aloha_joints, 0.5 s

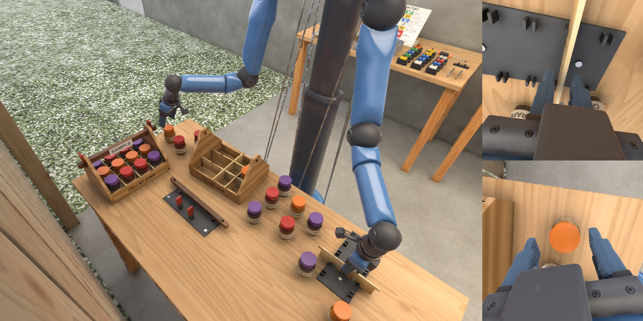R joints 31 3 95 -13 -83 40, 428 -484 950, 11 -32 -94, -95 -32 0, 68. L joints 41 22 59 8 -88 48, 441 493 884, 0 -18 -98, 100 0 0, 24. Torso joints 845. Base. Camera 996 540 1759, -53 -50 -69, -69 72 1
[0.721, 0.389, 1.028, 0.134, -1.537, 0.839, 0.25, 0.548, 0.060, 1.654, -0.219, -1.446, 0.695, 0.72, 0.845, 0.000, 0.000, 0.000]

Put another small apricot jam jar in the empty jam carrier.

[0.721, 0.399, 0.981, 0.133, -1.496, 0.834, 0.00, 0.548, 0.060, 1.653, -0.219, -1.446, 0.695, 0.72, 0.845, 0.000, 0.000, 0.000]
